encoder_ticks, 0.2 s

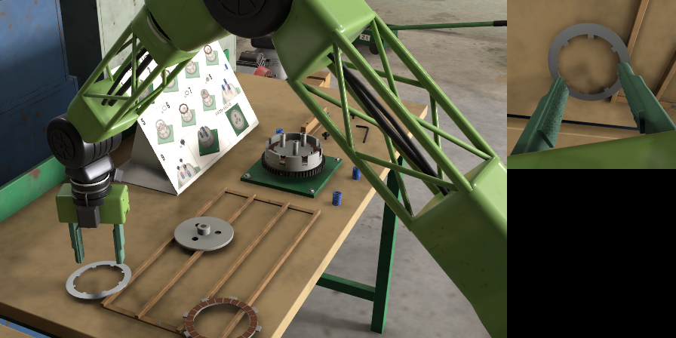R joints -18 45 91 -1 44 57, 894 264 50, 0 -1 -100, -63 -78 0, 60. Torso joints 578. Base. Camera -67 646 765, 71 -53 -47, -60 -80 1
1846,2562,3083,2040,2546,2697,60,578,0,0,2048

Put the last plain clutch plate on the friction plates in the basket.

1838,2563,3083,2052,2543,2663,60,578,0,0,2048
